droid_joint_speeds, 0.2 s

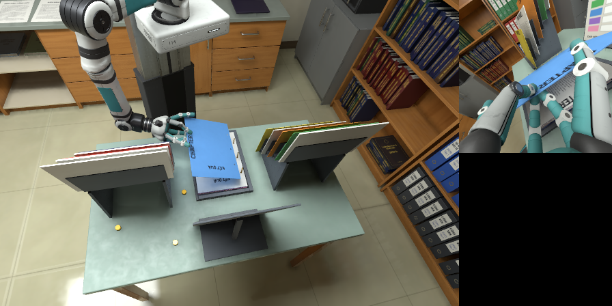R joints 61 77 107 67 76 -11, 381 -118 146, 59 78 -20, -3 -23 -97, 0, tips 0 -8 146, 89 -29 145, 6 5 146, -5 5 146, -89 -29 145. Torso joints 897. Base. Camera 990 -402 978, -43 37 -82, 56 83 8

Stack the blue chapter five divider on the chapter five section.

[-0.25, 0.05, -0.05, 0.22, 0.04, 0.00, 0.93, 0.000, 0.000, 0.000, 0.000, 0.000, 0.000, 0.000, 0.000, 0.000, 0.000, 0.000, 0.000, 0.000, 0.000, 0.000, 0.000, 0.000, 0.000, 0.00]
